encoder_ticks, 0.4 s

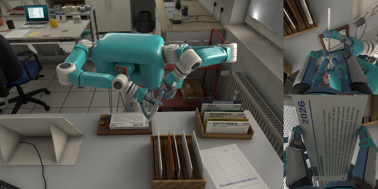R joints 95 18 -75 89 -100 26 57, 419 234 951, 8 89 -46, -74 -26 -62, 126, tips 0 -82 117, 81 0 118, 0 81 118, -83 0 117. L joints 93 86 -66 107 -48 80 -5, 422 256 1017, -3 -50 -87, 66 -66 36, 14, tips 0 13 123, 15 0 122, 0 -15 122, -12 0 123. Torso joints 323. Base. Camera 1230 325 1583, -80 -17 -57, -19 98 -2
3129,2252,1197,3061,913,2342,2693,126,0,-82,117,81,0,118,0,81,118,-83,0,117,3101,3023,1294,3262,1499,2955,1988,14,0,13,123,15,0,122,0,-15,122,-12,0,123,323,0,0,2048

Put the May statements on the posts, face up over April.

3171,2281,1200,3129,828,2467,2941,126,0,-73,122,69,-2,123,-1,70,122,-68,-2,123,3091,3093,1293,3292,1478,2872,2134,17,0,15,123,15,0,123,0,-15,123,-15,0,123,323,0,0,2048
